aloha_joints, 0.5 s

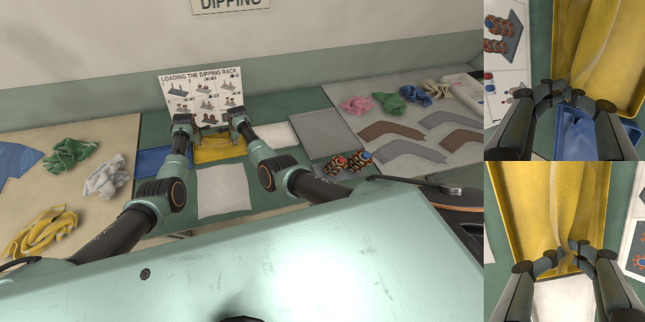R joints 37 -14 47 -9 -71 9, 641 -91 53, 22 7 -97, 98 -1 22, 0, tips 0 -5 142, 12 8 145, -12 7 145. L joints 38 -14 46 -11 -63 11, 679 86 71, 36 -6 -93, -93 -3 -36, 0, tips 0 5 142, 12 -6 144, -12 -6 144. Torso joints 825. Base. Camera 119 -15 769, 47 -11 -88, -23 -97 0
[0.661, -0.247, 0.805, -0.193, -1.102, 0.184, 0.00, 0.000, 0.005, 0.142, 0.012, -0.006, 0.144, -0.012, -0.006, 0.144, 0.643, -0.236, 0.814, -0.155, -1.244, 0.162, 0.00, 0.000, -0.005, 0.142, 0.012, 0.008, 0.145, -0.012, 0.007, 0.145, 0.825, 0.000, 0.000, 0.000]

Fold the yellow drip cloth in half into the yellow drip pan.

[0.626, -0.242, 0.805, -0.183, -1.116, 0.173, 0.00, 0.000, -0.019, 0.126, 0.012, 0.013, 0.133, -0.012, 0.014, 0.134, 0.624, -0.236, 0.807, -0.156, -1.249, 0.163, 0.00, 0.000, 0.005, 0.137, 0.012, 0.000, 0.141, -0.012, -0.002, 0.141, 0.825, 0.000, 0.000, 0.000]
